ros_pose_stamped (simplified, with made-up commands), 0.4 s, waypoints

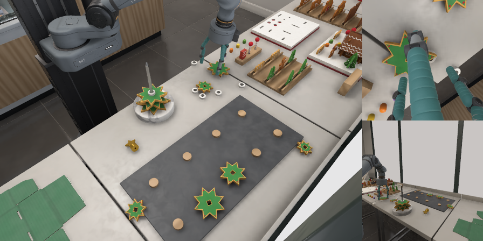R 485 417 31, -11 -6 -99, -1 -100 7, 95. Base. Camera 1048 -295 725, -48 42 -77, 69 72 -3
pose: {position: {x: 0.4854, y: 0.4171, z: 0.0314}, orientation: {x: 0.998, y: -0.008, z: -0.055, w: 0.033}}
gripper: {position: 0.0951}
base: {forward: 0.0000, left: 0.0000, turn_left: 0.000}

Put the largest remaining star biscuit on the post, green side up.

pose: {position: {x: 0.4871, y: 0.4181, z: 0.0224}, orientation: {x: 0.998, y: -0.008, z: -0.055, w: 0.032}}
